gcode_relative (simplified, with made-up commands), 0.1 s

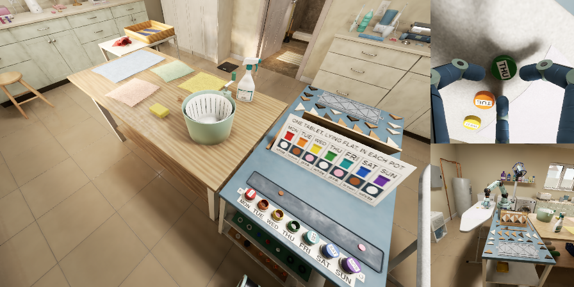R 497 -301 131, -1 1 -100, 100 -4 -1, 47, tips 0 -32 133, 27 16 133, -27 16 133. Base. Camera 38 255 665, 51 38 -77, 60 -80 0

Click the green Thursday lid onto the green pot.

G91 G1 X-0.1 Y-0.5 Z-0.1 A0.0 B-0.1 C-0.2 S47.2
